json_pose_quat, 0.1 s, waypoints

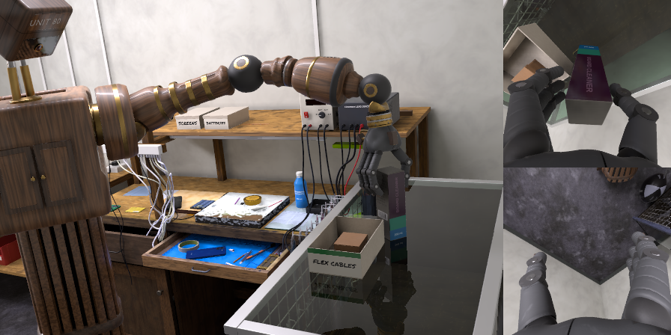R 434 -371 279, 0 0 -100, 0 100 0, 126, tips 0 -75 145, 23 74 147, 0 74 147, -23 74 147. L 464 810 131, 17 1 -98, -7 100 0, 70, tips 0 44 145, 23 -43 146, 0 -43 147, -23 -43 147. Camera 1557 166 561, -93 26 -27, 30 95 -11
{"right": {"position": [0.434, -0.371, 0.279], "rotation": [0.001, 0.000, 1.000, 0.002], "gripper": 0.126, "thumb": [0.000, -0.075, 0.145], "index": [0.023, 0.074, 0.147], "middle": [0.000, 0.074, 0.147], "ring": [-0.023, 0.074, 0.147]}, "left": {"position": [0.464, 0.810, 0.131], "rotation": [0.088, -0.036, 0.996, 0.003], "gripper": 0.070, "thumb": [0.000, 0.044, 0.145], "index": [0.023, -0.043, 0.146], "middle": [0.000, -0.043, 0.147], "ring": [-0.023, -0.043, 0.147]}}

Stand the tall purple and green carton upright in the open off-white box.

{"left": {"position": [0.464, 0.811, 0.129], "gripper": 0.060, "thumb": [0.000, 0.039, 0.145], "index": [0.023, -0.038, 0.146], "middle": [0.000, -0.038, 0.147], "ring": [-0.023, -0.038, 0.147]}}
